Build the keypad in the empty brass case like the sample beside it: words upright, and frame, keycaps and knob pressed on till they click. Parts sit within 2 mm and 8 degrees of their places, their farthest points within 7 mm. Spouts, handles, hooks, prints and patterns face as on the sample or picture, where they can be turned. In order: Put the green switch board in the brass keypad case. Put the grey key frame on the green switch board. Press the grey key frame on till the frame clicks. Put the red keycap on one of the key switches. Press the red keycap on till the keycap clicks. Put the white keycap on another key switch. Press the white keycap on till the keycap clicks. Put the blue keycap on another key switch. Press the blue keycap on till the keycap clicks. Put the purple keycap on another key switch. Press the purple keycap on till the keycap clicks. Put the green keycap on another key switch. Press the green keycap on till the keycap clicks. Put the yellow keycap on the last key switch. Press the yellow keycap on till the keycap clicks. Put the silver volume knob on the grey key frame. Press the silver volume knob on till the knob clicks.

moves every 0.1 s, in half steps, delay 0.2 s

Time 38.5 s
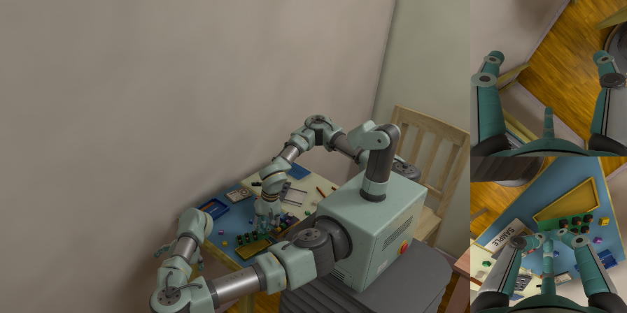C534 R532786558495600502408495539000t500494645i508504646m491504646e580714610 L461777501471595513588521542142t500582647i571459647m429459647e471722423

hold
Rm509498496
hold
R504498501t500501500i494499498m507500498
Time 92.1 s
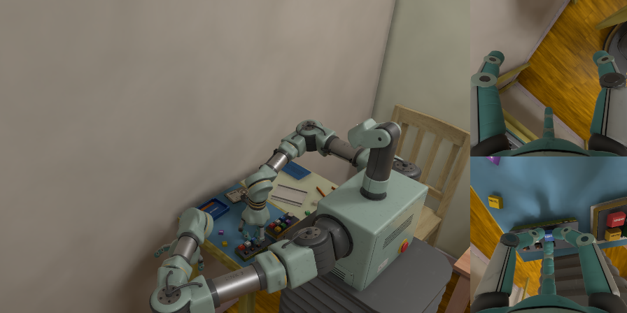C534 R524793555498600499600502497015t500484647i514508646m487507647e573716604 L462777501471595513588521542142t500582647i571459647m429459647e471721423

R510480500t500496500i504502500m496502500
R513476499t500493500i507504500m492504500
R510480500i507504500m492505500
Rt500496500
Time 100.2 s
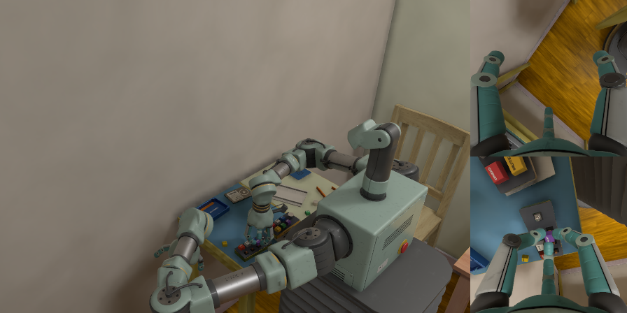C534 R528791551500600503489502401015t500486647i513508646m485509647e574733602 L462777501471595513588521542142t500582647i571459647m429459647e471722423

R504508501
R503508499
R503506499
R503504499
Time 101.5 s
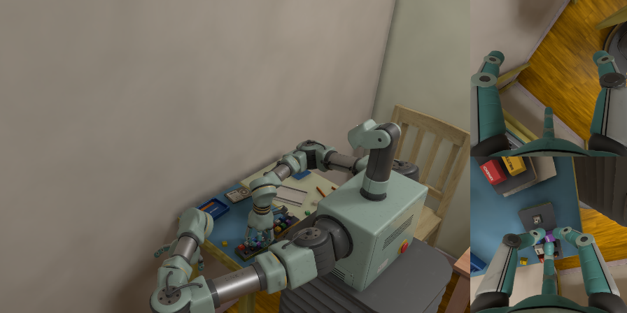C534 R528793551500600502490502400017t500485648i514508647m484510648e575734602 L462777501471595513588521542142t500582647i571459647m429459647e471722423

R503480492t500491500i507504500m494503500
Rm496502500
Rt500497499
hold
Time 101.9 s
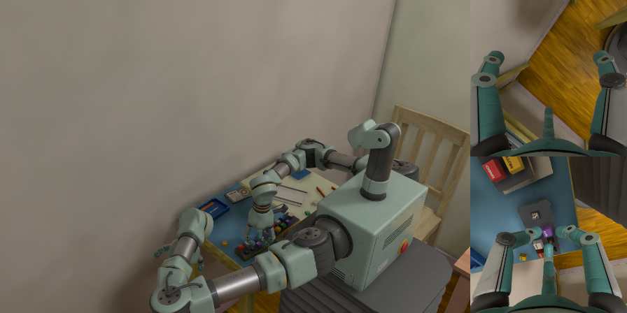C534 R528790549500600502490502400031t500477647i520511647m479512647e573733602 L462777501471595513588521542142t500582647i571459647m429459647e471722423

hold
R503506507496490499500t500504500i496498500m505498499
R503514509494482498500m506497499
R505518511496484499500t500504500i496497500
R504514505t500505500i495497500m504497500
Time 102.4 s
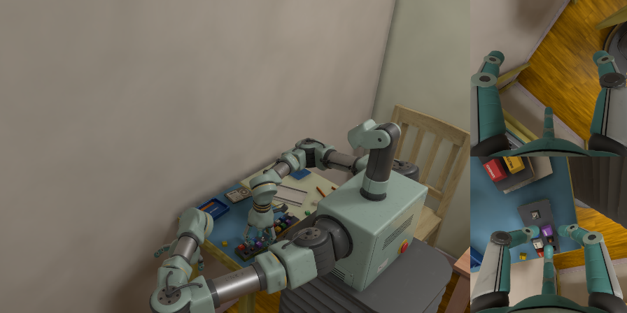C534 R528790549500600502492502400034t500475646i522512647m478513647e574733602 L462777501471595513588521542142t500582647i571459647m429459647e471722423

Rt500505500m504498500
Rt500505500i495497500m504498500
Rt500505500i495497500m504498500
Rt500505500i495497500m504498500
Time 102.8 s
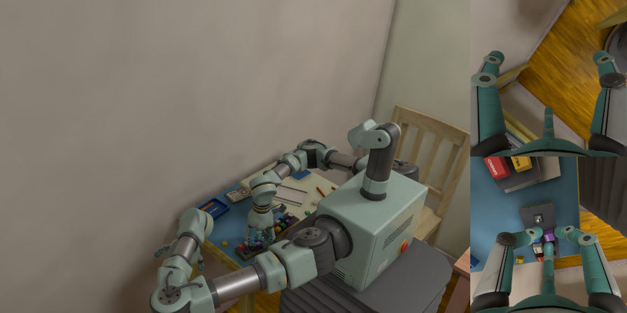C534 R528793551500600500499500400021t500481646i516509647m484509646e575734603 L462777501471595513588521542142t500582647i571459647m429459647e471722423

Rt500501500i498499499m501499500
Rt500503498i494497497m505497497
Rt500505497i492496495m507496496
Ri493496496
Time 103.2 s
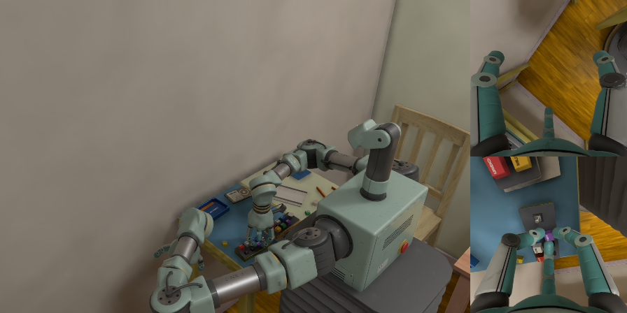C534 R528792551500600500499500400015t500484647i513507648m486508647e575734603 L462777501471595513588521542142t500582647i571459647m429459647e471722423

hold
hold
R503498499502508501500
R503498499503514499500
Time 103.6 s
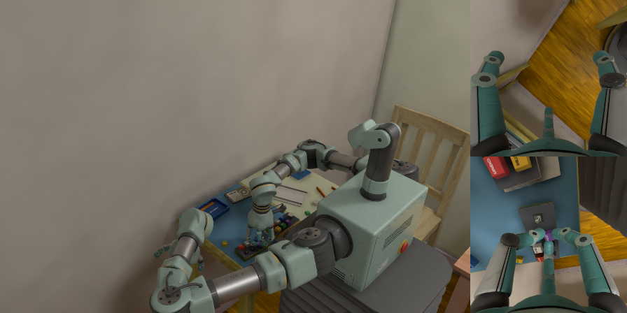C534 R528793551500600500499500400013t500485646i512507646m487508646e575734603 L462777501471595513588521542142t500582647i571459647m429459647e471722423

R504498498503512499500
hold
R503498499
hold
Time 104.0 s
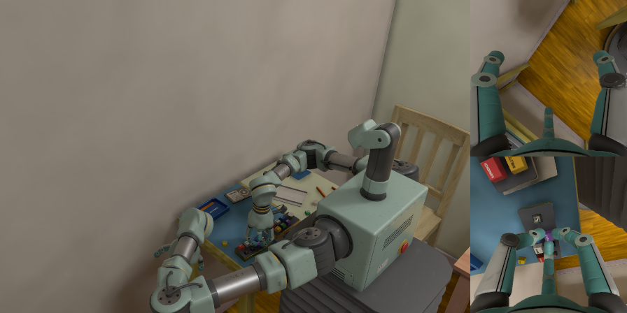C534 R528793551500600501493501400013t500485646i512507646m487508646e575734603 L462777501471595513588521542142t500582647i571459647m429459647e471722423

hold
Rt500502499i497498499m503498499
R503496499t500499500i499500500m500500501
R503492499t500498500i501501500m499501500
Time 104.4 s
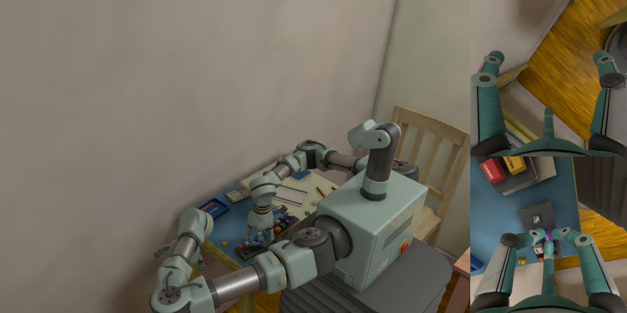C534 R528793550500600501492501400013t500485646i512507646m487508646e575734602 L462777501471595513588521542142t500582647i571459647m429459647e471722423

R502486497t500497500i502501500m498501500
R502480494t500497500i504502500m497502499
R502476489t500492500i509505500m492504500
R503482492m493504500
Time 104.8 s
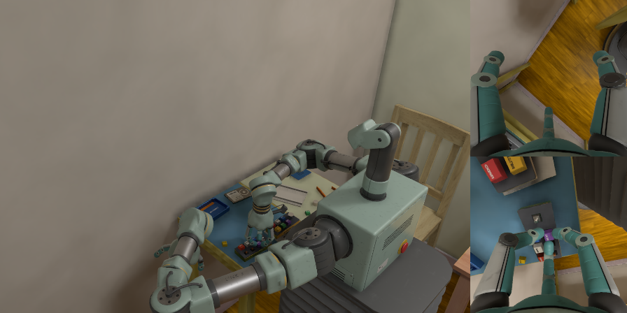C534 R528792550500600501492501400017t500483646i513508647m486509647e575734603 L462777501471595513588521542142t500582647i571459647m429459647e471722423

hold
R503496499t500498500i503502500
hold
hold
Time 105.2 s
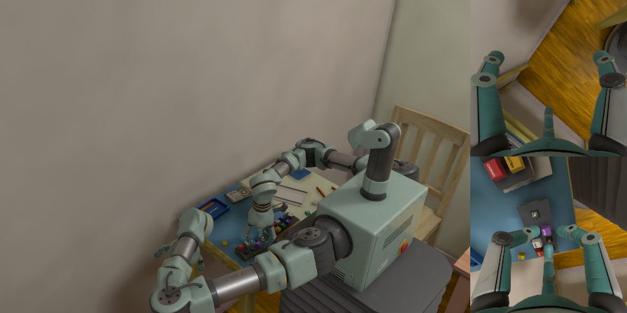C534 R528789549500600501493501400033t500475646i521512647m479512647e573732602 L462777501471595513588521542142t500582647i571459647m429459647e471722423

R502498487
R500498476497500501500
R500500468
R501504474
R501510484
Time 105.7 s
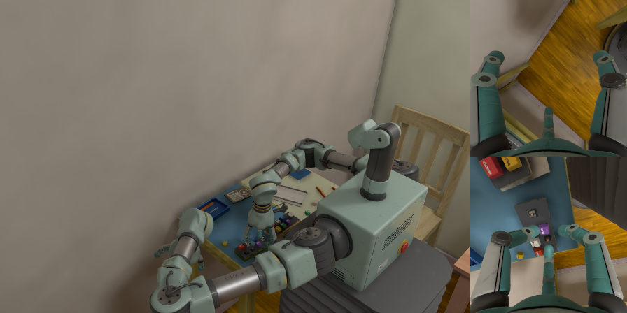C534 R528789548500600501492501400035t500474646i522513647m478513647e572732601 L462777501471595513588521542142t500582647i571459647m429459647e471722423

R502516494
R502520497
R504522498
R503528495
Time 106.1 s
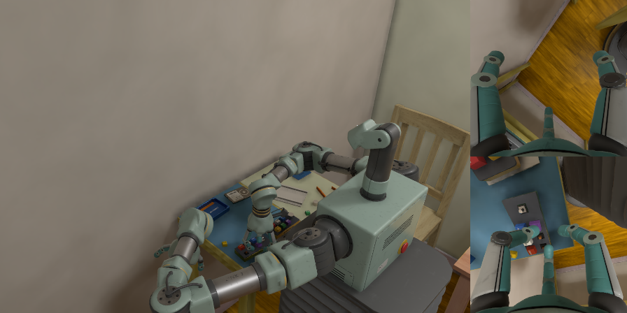C534 R528791544500600500493500400035t500474646i522513647m478513647e571734599 L462777501471595513588521542142t500582647i571459647m429459647e471722423

R504534493
R504534493t500498502
R503532495t500498503
Rt500498504
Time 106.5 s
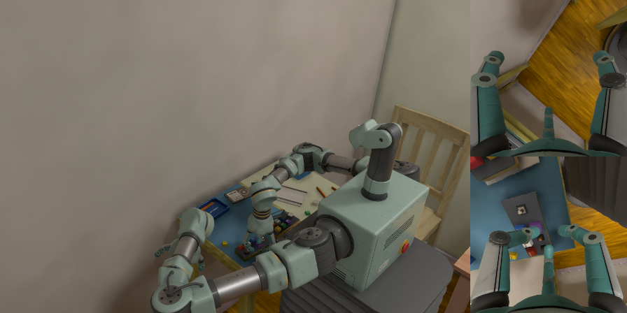C534 R528792544500600502492502400035t500475644i522513647m478513647e570735598 L462777501471595513588522542142t500582647i571459647m429459647e471722423

hold
Rt500497505
R503526495
R504496498
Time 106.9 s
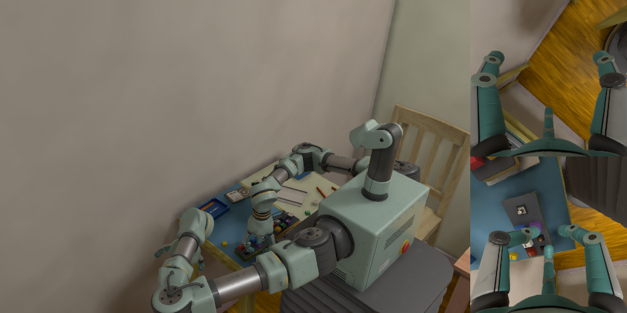C534 R528792544500600504492504400035t500475644i522513647m478513647e570734598 L462777501471595513588521542142t500582647i571459647m429459647e471722423

R505468503t500496504
R513464513492502502500t500497503
R527468528496506507500t500500499
R551482549499512516500t500502498
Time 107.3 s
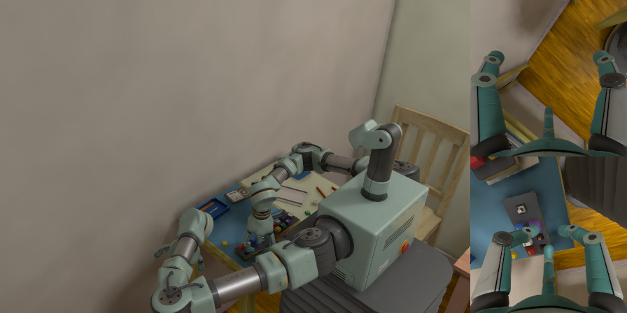C534 R528790543501600502492502400036t500473649i522513647m478513647e570733598 L461777500471595513588521542142t500582647i571459647m429459647e471722423

R573486571504518527500
R591486593506524533500t500501499
R601486607508528534500
R604488614508530520500
